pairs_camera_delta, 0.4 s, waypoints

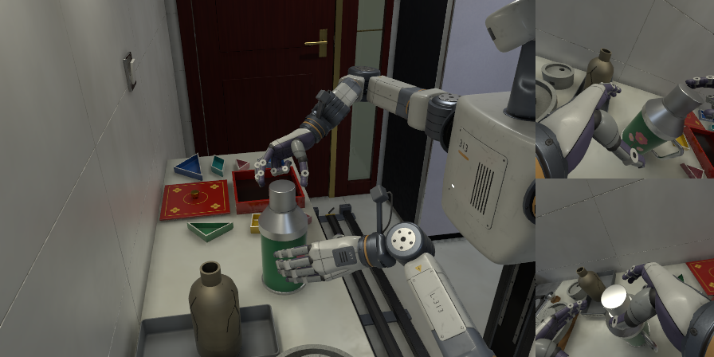R 33 4 987, -8 92 -38, -99 -3 13, 81, tips 15 -1 125, 24 94 126, 7 95 125, -10 41 64, -21 39 59. L 85 144 912, -35 8 94, 91 -23 35, 96, tips 15 25 115, 21 -119 116, 4 -119 117, -13 -120 114, -28 -116 93. Base. Camera 750, -4 -88 -48

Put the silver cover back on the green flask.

R: position x=+5 y=-66 z=+26 grip=+1 thumb thumb_x=+0 thumb_y=+0 thumb_z=+0 index index_x=+0 index_y=+0 index_z=+0 middle middle_x=+0 middle_y=+1 middle_z=+0 ring ring_x=+0 ring_y=+0 ring_z=+2 little little_x=+0 little_y=+0 little_z=+0 | L: position x=+0 y=+0 z=+0 thumb thumb_x=+0 thumb_y=+1 thumb_z=+0 index index_x=+0 index_y=+0 index_z=-1 middle middle_x=+0 middle_y=+0 middle_z=+0 ring ring_x=+0 ring_y=+0 ring_z=-1 little little_x=+0 little_y=+0 little_z=+0 | base forward=+0 left=+0 turn_left=+0.0
